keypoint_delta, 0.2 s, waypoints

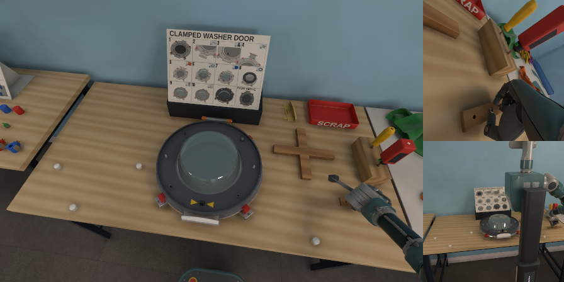R 558 789 257, 20 97 -15, 79 -7 60, 10, tips 17 29 106, 18 64 108, 6 43 74, -10 41 66, -21 39 59. Base. Camera 1603, 0 82 57, 100 0 0

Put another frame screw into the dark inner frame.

R500503500496500497503499503t500499500i500500500m500500500l500500500 B500500500
